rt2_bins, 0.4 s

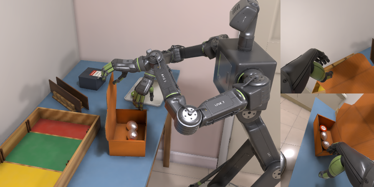R 444 -119 107, -5 -6 -100, 68 73 -8, 76, tips 15 1 125, 21 93 125, 4 92 125, -12 93 121, -28 94 107. L 616 38 343, 57 -7 -82, -81 11 -57, 32, tips 15 -23 124, 21 -71 125, 4 -71 125, -12 -71 122, -27 -73 109. Base. Camera 581 1249 996, -7 -85 -52, -100 8 -1

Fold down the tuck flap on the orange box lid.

0 128 128 125 128 128 128 49 128 128 128 128 129 129 129 128 128 128 128 128 128 128 128 130 129 110 128 128 128 197 128 124 128 128 134 128 128 133 128 128 135 128 128 133 128 128 128 128
